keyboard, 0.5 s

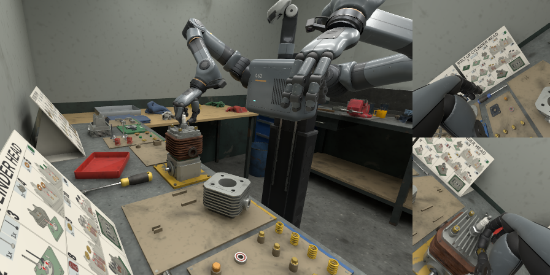R -65 204 805, -1 100 1, -78 0 -63, 0, tips 16 35 107, 25 55 109, 6 45 63, -14 43 57. L 200 53 443, 0 100 0, 77 0 64, 96, tips 17 13 122, 29 -106 123, 6 -107 125, -18 -107 121. Base. Camera 379, 1 29 96, 100 -4 0

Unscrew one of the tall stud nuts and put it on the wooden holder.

R> d3 r1 w2 e56 z4 thumb -2 -8 2 index 1 9 2 ring 0 -1 0
